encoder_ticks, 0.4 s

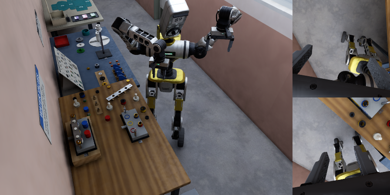R joints 147 14 -119 96 -35 80 -110, 362 -29 1222, 0 0 -100, -13 -99 0, 50. L joints 9 144 26 92 -29 111 -157, 274 296 1380, 0 0 -100, 0 -100 0, 110. Torso joints 469. Base. Camera 1439 64 2097, -71 -12 -70, -14 99 -3
3725,2205,693,3139,1646,2961,791,50,2151,3685,2338,3094,1713,3315,265,110,469,0,0,2048

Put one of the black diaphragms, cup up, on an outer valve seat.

3663,2223,594,3264,1560,2787,862,50,2150,3685,2338,3093,1713,3316,265,110,468,0,0,2048
